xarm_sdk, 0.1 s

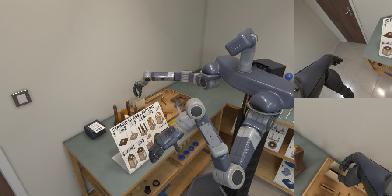R 463 -669 165, 0 0 -100, 49 -87 0, 16, tips 15 32 124, 24 62 126, 6 63 125, -10 40 66, -22 39 59. L 534 209 363, 0 0 -100, -100 0 0, 96, tips 15 12 123, 21 -106 124, 4 -106 125, -13 -107 122, -28 -104 102. Base. Camera 733 759 963, -20 -84 -49, -96 26 -4
right.set_servo_cartesian([463.1, -669.0, 165.2, -179.8, -0.1, 29.5])
right.set_gripper_position(139)
right.move_thumb(14.9, 31.6, 124.3)
right.move_index(23.7, 62.1, 125.6)
right.move_middle(6.5, 62.6, 125.1)
right.move_ring(-9.8, 40.4, 66.1)
right.move_little(-21.6, 38.8, 59.4)
left.set_servo_cartesian([534.5, 208.8, 362.7, 179.9, 0.0, -90.0])
left.set_gripper_position(850)
left.move_thumb(15.0, 12.0, 123.1)
left.move_index(21.1, -105.7, 124.2)
left.move_middle(4.0, -106.2, 125.3)
left.move_ring(-12.5, -106.9, 121.6)
left.move_little(-28.1, -104.4, 102.2)
base.move(0.0, 0.0, 0.0)

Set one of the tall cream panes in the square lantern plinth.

right.set_servo_cartesian([455.3, -681.8, 147.1, -179.9, -0.2, 30.0])
right.set_gripper_position(140)
right.move_thumb(14.9, 31.4, 124.3)
right.move_index(23.8, 61.8, 125.7)
right.move_ring(-9.8, 40.4, 65.9)
right.move_little(-21.4, 38.8, 59.4)
left.set_servo_cartesian([534.7, 209.0, 362.3, 179.9, 0.1, -90.0])
base.move(0.0, -0.1, 0.0)
